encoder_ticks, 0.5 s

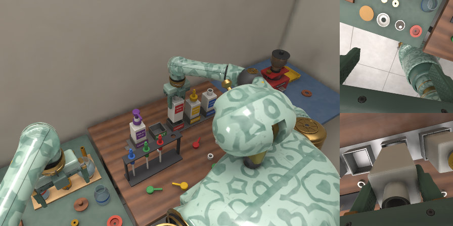R joints 92 30 -87 64 118 -104 73, 613 -236 163, 0 0 -100, -11 -99 0, 55. L joints 117 73 -88 120 152 -130 96, 388 339 329, 0 0 -100, -1 -100 0, 110. Torso joints 305. Base. Camera -65 345 993, 55 -44 -71, -61 -79 2
3090,2389,1054,2772,3387,861,2875,55,3375,2880,1045,3419,3779,564,3142,110,305,0,0,2048

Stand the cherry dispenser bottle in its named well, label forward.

3065,2384,1056,2762,3362,887,2859,52,3374,2880,1045,3418,3779,564,3142,110,305,0,0,2048
